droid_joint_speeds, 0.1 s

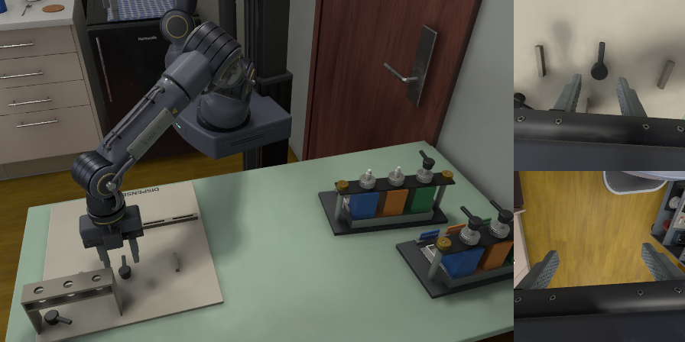R joints 20 -22 18 115 -13 85 -2, 252 -279 304, 0 0 -100, 0 100 0, 110. L joints 48 41 22 71 -36 63 62, 471 534 64, 0 1 -100, -98 18 1, 47. Torso joints 533. Base. Camera 510 1196 775, -37 -69 -62, -88 47 1

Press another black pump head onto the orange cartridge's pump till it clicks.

[0.00, 0.00, 0.00, 0.00, 0.00, 0.00, 0.00, 0.00, 0.03, 0.00, 0.02, 0.00, 0.03, -0.01, -0.04, 0.58, 0.000, 0.000, 0.000, 0.00]
